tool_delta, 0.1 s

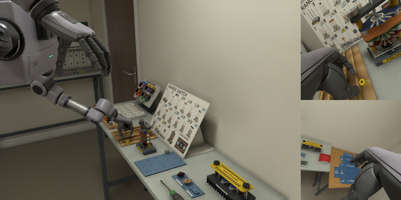R -166 153 663, 0 100 0, 100 0 -9, 96, tips 15 -12 123, 26 105 124, 5 106 125, -16 106 122, -40 102 103. L -162 708 1433, 3 100 2, -82 4 -57, 14, tips 15 -26 124, 22 -67 125, 5 -43 74, -11 -40 66, -27 -38 59. Base. Camera 752, -1 33 94, 100 4 0

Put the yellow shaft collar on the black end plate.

R500500500 L507501516500500500501t500500500i500500500m500500500r500500501l500500500 B500500500
